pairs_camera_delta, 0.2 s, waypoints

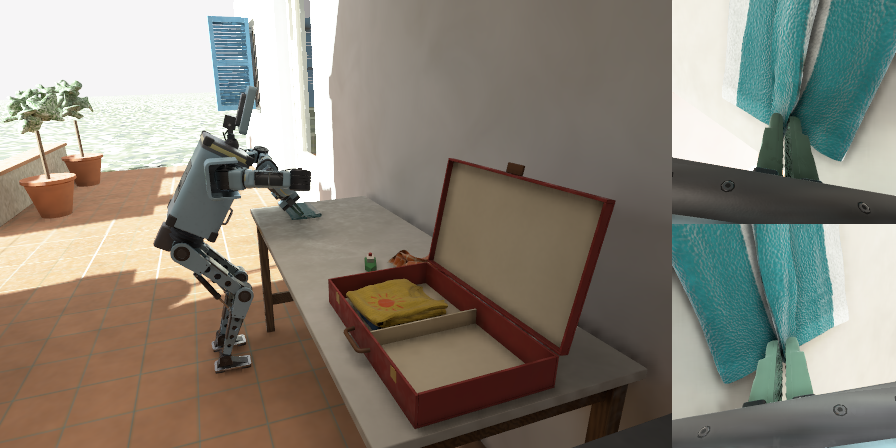R -189 -57 2276, 59 70 41, 75 -66 4, 6. L -259 -127 2500, 59 70 40, -76 65 -3, 4. Base. Camera 1480, -3 -95 -31

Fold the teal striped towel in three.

R: position x=-1 y=-1 z=+0 grip=+6 | L: position x=+0 y=+0 z=+0 rotation rx=-0.3 ry=-0.1 rz=+0.3 grip=+10 | base forward=+0 left=+0 turn_left=+0.0
